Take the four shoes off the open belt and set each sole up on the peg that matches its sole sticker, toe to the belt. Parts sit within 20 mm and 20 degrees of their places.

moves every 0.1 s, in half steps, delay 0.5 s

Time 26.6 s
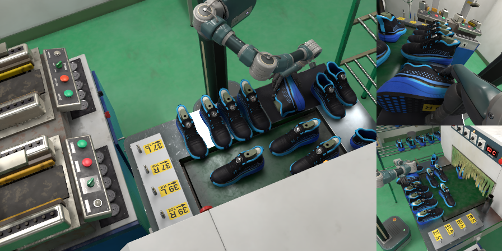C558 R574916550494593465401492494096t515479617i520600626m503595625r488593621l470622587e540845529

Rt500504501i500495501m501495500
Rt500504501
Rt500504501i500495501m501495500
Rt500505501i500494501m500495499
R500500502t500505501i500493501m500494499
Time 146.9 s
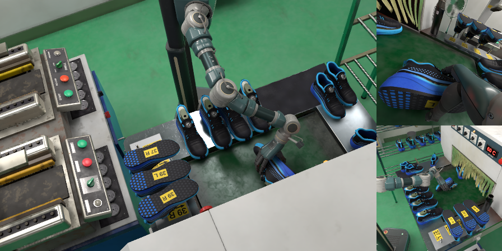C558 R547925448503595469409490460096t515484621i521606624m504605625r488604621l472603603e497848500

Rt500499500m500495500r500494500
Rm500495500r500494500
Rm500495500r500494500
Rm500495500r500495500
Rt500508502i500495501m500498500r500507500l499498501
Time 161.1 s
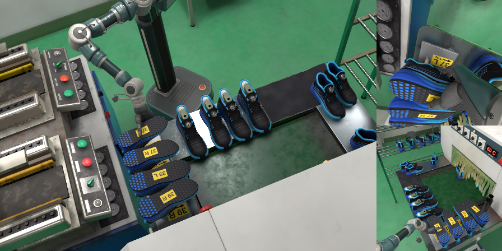C558 R406892476511527404513595528072t516505626i520596625m504589627r487583622l473583610e345817564

Rt499479491i500512494m500521493r501523496l500523486
Rt501479489i500517488m500517490r500518493l499524479
Rt499487492i501517486m500510492r500513492l500517483
Ri501512489m500506495r500509494l500511487
R500500504t499500499i500500499r500506496l501500500
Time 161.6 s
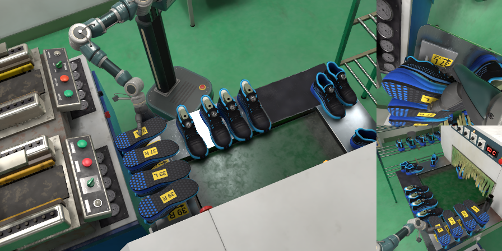C558 R406892477511526404513595528088t516497625i521604624m504597626r487590622l472593608e345817563

Ri500495504l502495506
hold
hold
R500500502l500498502
R500502502l500499501
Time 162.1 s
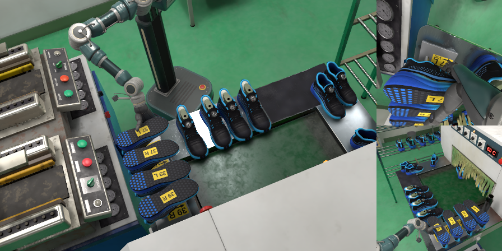C558 R406892477511527404513595528096t515470613i521628609m504622615r488622612l469625583e345817563

hold
R500502504
hold
hold
R502500502
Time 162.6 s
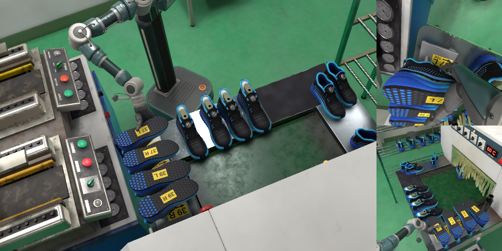C558 R406892477511527404513595528096t515471613i521623613m504623614r488624610l471620590e345817563

hold
R500500502
hold
hold
R503498512
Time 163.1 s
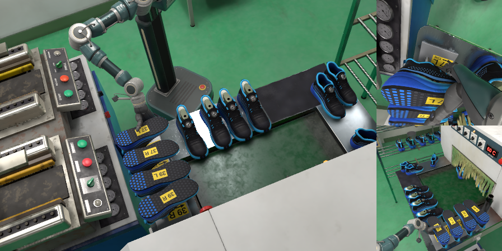C558 R406893477511527404513595528096t515471613i521623613m504623614r488624610l471619590e345817563

R504498522
R507498532
R510500541
R512500551
R513498557
R515488561e487500515
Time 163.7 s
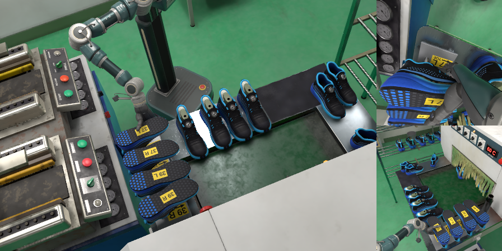C558 R406893478511527404513595528096t515471613i521623613m504623614r488624610l471619590e345817563

R515478561e480498522
R513464559
R513452555
R512446547
R509446537
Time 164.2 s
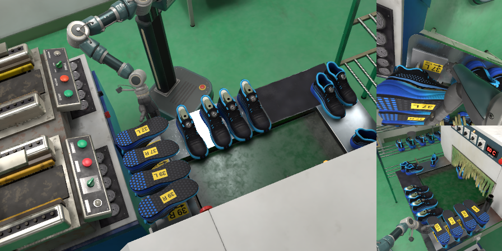C558 R409893490511527404513595528096t515471613i521623613m504623614r488624610l471619590e343816566

R506452528
R504462520
R503478512
hold
hold
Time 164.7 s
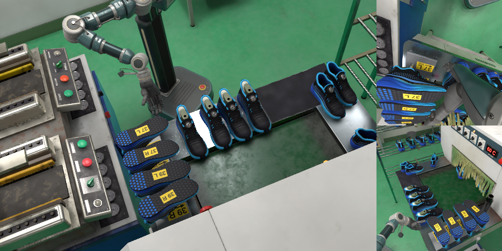C558 R413881505511527404513595528096t515471613i521623613m504623614r488624610l471619590e338814573

hold
hold
hold
hold
R502500500
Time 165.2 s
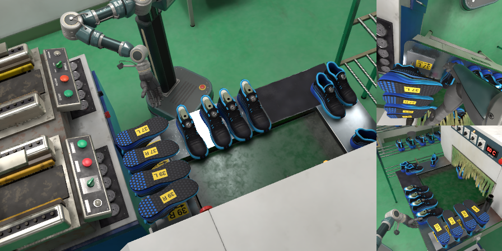C558 R413874508511527404513595528096t515471613i521623613m504623614r488624610l471619590e336812576

hold
hold
hold
hold
hold
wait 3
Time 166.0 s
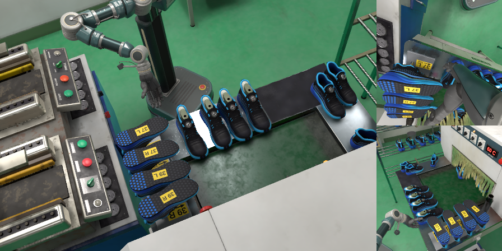C558 R413874508511527404513595528096t515471613i521623613m504623614r488624610l471619590e336813576

hold
hold
hold
hold
hold
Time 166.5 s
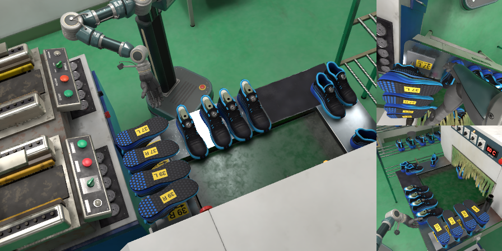C558 R413874508511527404513595528096t515471613i521623613m504623614r488624610l471619590e336813576

done
